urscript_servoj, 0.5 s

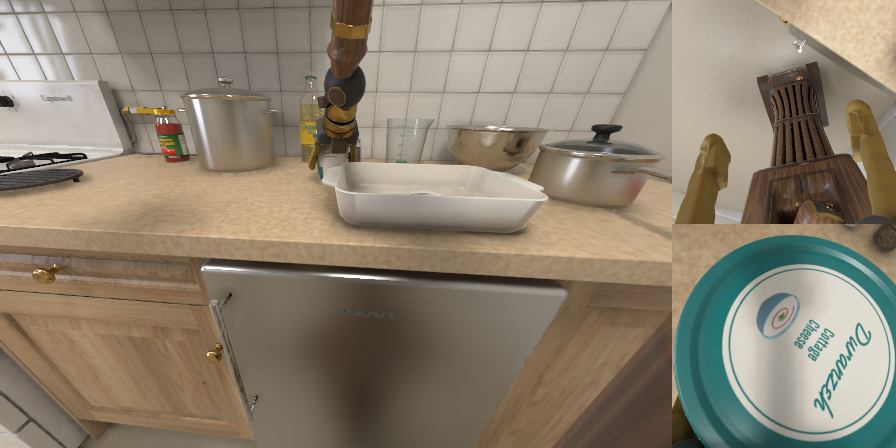R joints 126 1 -22 91 -34 4 -122, 615 -432 44, 57 -33 -75, -51 -86 0, 89. L joints 152 -8 43 75 -14 -79 44, 429 -28 280, 0 0 -100, 0 -100 0, 100. Torso joints 389. Head -40 26. Camera 159 -59 159, 68 -58 -45, -64 -76 1
servoj([2.2004, 0.0125, -0.3755, 1.5923, -0.5906, 0.0681, -2.1304]) # right
rq_move(28) # right
servoj([2.6574, -0.1431, 0.7438, 1.3091, -0.2438, -1.3744, 0.7735]) # left
rq_move(0) # left
set_torso([0.389])
set_head([-0.6999, 0.4488])

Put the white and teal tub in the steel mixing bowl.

servoj([2.4170, 0.0993, -0.3158, 1.6120, -0.6375, -0.1296, -2.2000]) # right
rq_move(77) # right
servoj([2.6583, -0.1430, 0.7441, 1.3108, -0.2437, -1.3733, 0.7741]) # left
set_head([-0.7025, 0.4488])
